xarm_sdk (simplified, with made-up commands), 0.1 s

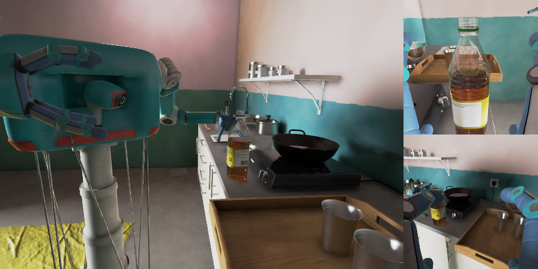R 453 -47 360, 6 100 0, 71 -4 -70, 118, tips 0 -49 122, 53 0 123, 0 83 118, -83 0 118. L 189 520 194, 86 -51 -1, -36 -62 70, 126, tips 0 83 117, 83 0 117, 0 -83 117, -83 0 117. Camera 809 -103 367, -78 58 -24, 59 81 2
right.set_servo_cartesian([453.2, -46.7, 359.7, -89.8, -45.3, -3.7])
right.set_gripper_position(797)
right.move_thumb(0.0, -49.1, 122.4)
right.move_index(52.9, 0.0, 123.2)
right.move_middle(0.0, 82.6, 118.0)
right.move_ring(-82.6, 0.0, 118.3)
left.set_servo_cartesian([188.8, 520.3, 193.5, 90.9, -46.0, 59.0])
left.set_gripper_position(850)
left.move_thumb(0.0, 83.2, 117.2)
left.move_index(83.5, 0.0, 116.8)
left.move_middle(0.0, -82.7, 117.1)
left.move_ring(-83.3, 0.0, 117.0)

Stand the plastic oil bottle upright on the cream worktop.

right.set_gripper_position(799)
right.move_thumb(0.0, -48.9, 122.4)
right.move_index(53.0, 0.0, 123.1)
right.move_middle(0.0, 83.5, 117.7)
right.move_ring(-83.0, 0.0, 118.5)
left.set_servo_cartesian([178.2, 526.4, 202.2, 90.7, -46.0, 59.1])
left.move_thumb(0.0, 83.0, 117.4)
left.move_index(83.1, 0.0, 117.1)
left.move_middle(0.0, -83.6, 117.0)
left.move_ring(-83.2, 0.0, 117.1)
